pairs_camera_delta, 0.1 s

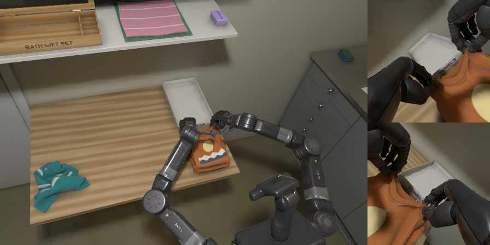R 158 21 1481, -28 50 82, -57 -78 27, 0, tips 17 44 122, 23 57 126, 4 56 124, -12 52 121, -27 54 109. L 35 46 1446, -3 45 89, 1 89 -45, 0, tips 17 -46 121, 22 -59 126, 5 -56 125, -13 -51 122, -28 -53 109. Base. Camera 1244, 9 -63 -77

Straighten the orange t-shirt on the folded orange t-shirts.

R: position x=-2 y=+4 z=+9 rotation rx=+0.6 ry=-0.6 rz=+0.6 thumb thumb_x=+1 thumb_y=+23 thumb_z=-11 index index_x=-3 index_y=-17 index_z=-7 middle middle_x=+0 middle_y=-6 middle_z=-3 ring ring_x=+0 ring_y=+1 ring_z=+0 little little_x=+0 little_y=+0 little_z=+0 | L: position x=-2 y=+1 z=+8 rotation rx=+0.9 ry=+0.1 rz=+0.0 thumb thumb_x=+1 thumb_y=-20 thumb_z=-10 index index_x=-2 index_y=+19 index_z=-8 middle middle_x=+0 middle_y=+7 middle_z=-3 ring ring_x=+0 ring_y=-1 ring_z=+0 little little_x=+0 little_y=-1 little_z=+0 | base forward=+0 left=+0 turn_left=+0.0
